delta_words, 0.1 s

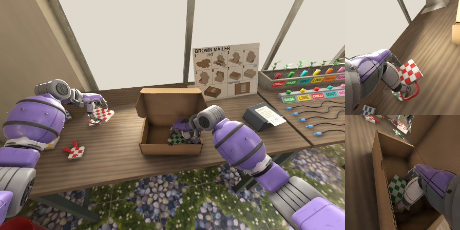R 34 514 362, 0 100 0, -77 0 64, 61, tips 15 -5 124, 16 97 126, 6 45 63, -10 43 56. L -343 454 466, 0 100 1, -31 1 -95, 41, tips 15 -10 124, 14 -86 126, 6 -45 63, -10 -43 56. Base. Head -1 45. Camera 531, 0 71 71, 100 0 0

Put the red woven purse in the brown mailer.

R up 16 near 1 tipaway 0 close 1t500501500i499500500m500500501r500500501 L right 0 close 15t500487499i502514499m500500500r500500500
